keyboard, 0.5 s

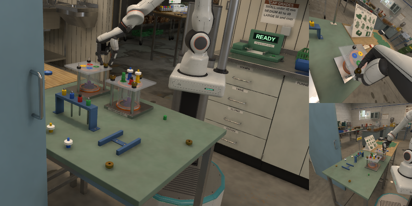R -212 437 1601, 0 100 1, -100 -1 3, 10, tips 19 43 177, 23 87 179, 10 63 99, -14 58 88, -31 58 79. Base. Camera 611, 4 37 93, 99 -11 0

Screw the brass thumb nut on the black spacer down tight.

> z5 thumb -13 -11 2 index 10 10 2
